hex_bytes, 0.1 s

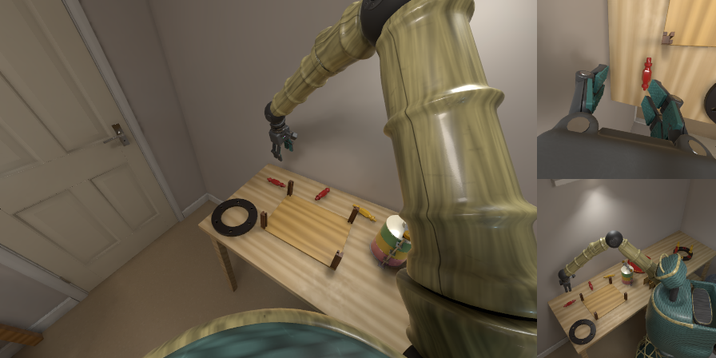R 74 471 769, 20 94 26, -71 32 -63, 66. Base. Head -8 40. Camera 699, 0 64 77, 100 0 0

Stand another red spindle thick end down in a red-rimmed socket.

77C85488D7B694077B682800800800800800
